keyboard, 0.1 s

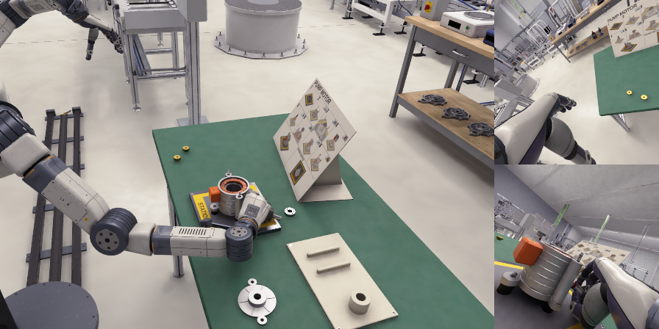R 48 800 946, 10 70 71, 30 -70 65, 1, tips 17 35 106, 18 58 108, 7 44 64, -10 41 57, -22 41 52. L -466 489 1369, 0 100 0, -71 0 -70, 96, tips 15 12 123, 21 -106 124, 4 -106 125, -13 -107 122, -28 -104 102. Camera 1714, 2 56 83, 100 -4 0

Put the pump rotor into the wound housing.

R> d2 r3 k1 e2 j1 x1
